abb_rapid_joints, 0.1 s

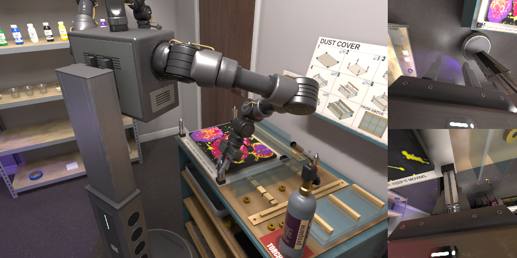R joints 63 59 -110 121 -60 -3 -4, 211 -312 925, -43 25 -86, -50 -86 0, 24. L joints 142 38 -130 119 -67 32 -54, 451 301 1304, 0 0 -100, -60 -80 0, 50. Torso joints 916. Base. Camera -528 -733 1588, 70 53 -48, 58 -81 -3
T_ROB_R: MoveAbsJ [62.9,59.1,-110.0,121.3,-59.8,-3.3,-4.1], vmax, fine, tool0;
T_ROB_R: g_MoveTo 23.7;
T_ROB_L: MoveAbsJ [142.1,37.6,-130.1,118.7,-67.4,32.3,-53.6], vmax, fine, tool0;
T_ROB_L: g_MoveTo 50.0;
Set_torso [915.9];
Set_base [0.0,0.0,0.0];

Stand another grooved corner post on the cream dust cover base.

T_ROB_R: MoveAbsJ [62.3,58.9,-110.0,120.7,-59.4,-3.5,-4.7], vmax, fine, tool0;
T_ROB_R: g_MoveTo 37.7;
Set_base [0.2,0.0,0.0];
